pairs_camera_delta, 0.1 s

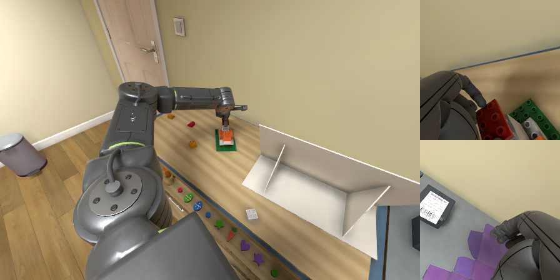R 569 247 75, 0 74 67, 82 -39 42, 81, tips 13 -10 103, 18 89 104, 3 90 105, -11 90 102, -24 88 86. L 74 -85 791, 6 73 68, 1 68 -73, 26, tips 13 -14 91, 13 -68 91, 5 -38 53, -9 -36 47, -18 -35 43. Base. Head 55 42. Camera 572, 0 -74 -67

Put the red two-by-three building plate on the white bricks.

R: position x=+0 y=+0 z=+0 | L: position x=+0 y=+4 z=+4 rotation rx=+0.0 ry=+1.1 rz=-1.3 grip=-15 thumb thumb_x=+0 thumb_y=-12 thumb_z=-4 index index_x=+2 index_y=+12 index_z=-4 middle middle_x=+0 middle_y=+0 middle_z=+1 ring ring_x=+0 ring_y=+0 ring_z=+0 little little_x=+0 little_y=+0 little_z=+0 | base forward=+0 left=+0 turn_left=+0.0
